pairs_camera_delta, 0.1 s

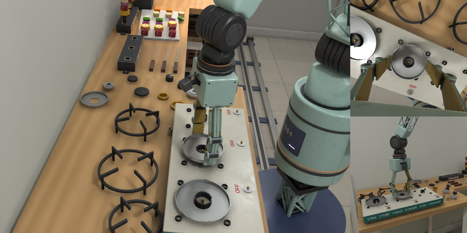R 79 75 1013, -7 81 59, -20 -59 78, 112. Base. Camera 743, 7 -81 -59

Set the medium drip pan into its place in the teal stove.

position x=+0 y=+5 z=+4 rotation rx=+0.0 ry=+0.0 rz=+0.0 grip=-6
